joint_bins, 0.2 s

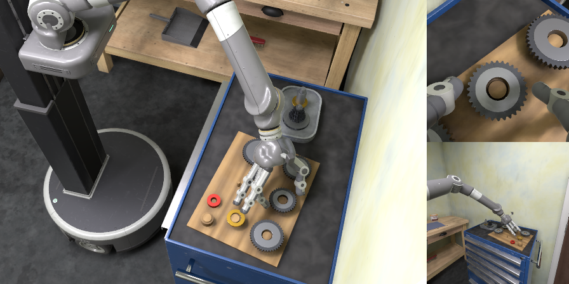R joints -18 68 -47 81 23 20 119, 788 -268 52, 36 -54 -76, -81 -58 2, 84, tips 0 -55 176, 30 125 157, 0 53 178, -30 125 157. Torso joints 924. Base. Camera 739 -867 1210, -13 52 -84, 97 25 0

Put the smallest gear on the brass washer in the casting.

129 131 129 127 129 126 129 141 128 128 128 128 128 128 128 128 128 128 128 128 128 128 128 128
